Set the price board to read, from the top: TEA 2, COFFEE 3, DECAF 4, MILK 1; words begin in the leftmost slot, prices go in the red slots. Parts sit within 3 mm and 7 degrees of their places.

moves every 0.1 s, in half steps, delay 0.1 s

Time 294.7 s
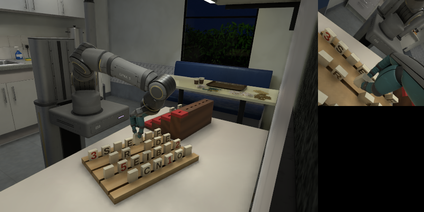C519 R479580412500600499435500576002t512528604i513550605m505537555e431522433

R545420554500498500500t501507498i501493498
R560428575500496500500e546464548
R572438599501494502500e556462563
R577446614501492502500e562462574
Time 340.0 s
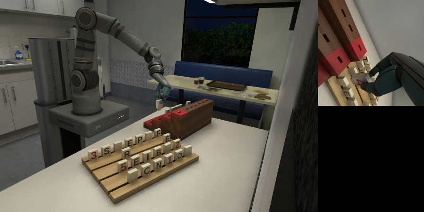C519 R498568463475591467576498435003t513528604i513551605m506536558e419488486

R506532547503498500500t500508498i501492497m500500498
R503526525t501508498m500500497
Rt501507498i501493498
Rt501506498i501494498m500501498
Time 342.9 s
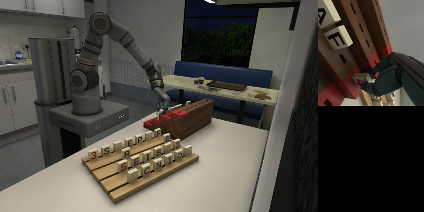C519 R498586471475592469575498434005t513527604i513552605m506537558e431492483

Rt500497500i500503500
hold
Rt500498500m500500502
Ri499501500
R499494498
R499476498i500501500m500500502
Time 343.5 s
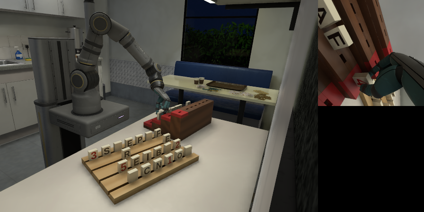C519 R498586471475592469575498434009t512524604i513555605m506537559e431492483

R499456496
R506440484502502499500
R510434466503502498500m499500502
R517438437505504497500
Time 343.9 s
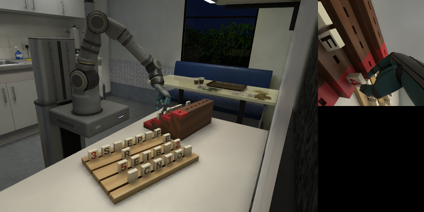C519 R499579470475592469575498434010t512524604i513556605m506537561e426490484

R522446413508506494500
R525466390510508493500
R527484374510510490500
R522512365510510490500
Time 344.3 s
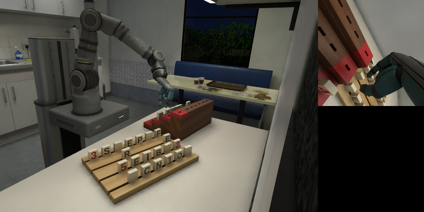C519 R502571456477594474572499431010t512524604i513556605m505537562e423489482

R519536363510510490500
R512556364510510490500
R509568369509510491500
R503572386509508491500
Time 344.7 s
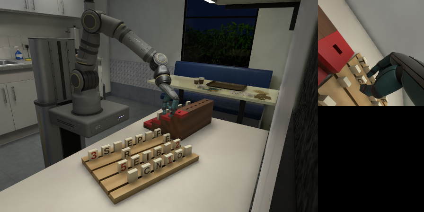C519 R506577433481596482568500427010t512524604i513556605m505537562e430492474

R500570405505506494500e536528443
R497556433504504495500
R498538455502502496500
R498520477
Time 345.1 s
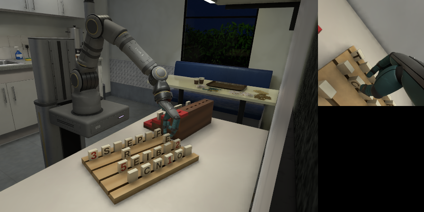C519 R506588418483598486565500424010t512524604i513556605m505537562e435496466

hold
R500502497
hold
hold
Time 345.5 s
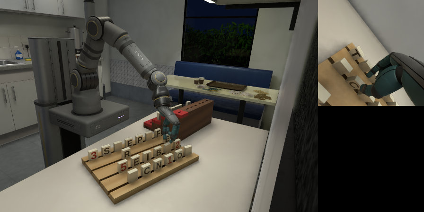C519 R506590416484598486565500424010t512524604i513556605m505537562e436497465

hold
R500514500500494500500
R498528501500486500500
R497536500
R499530498t500502500i500497500
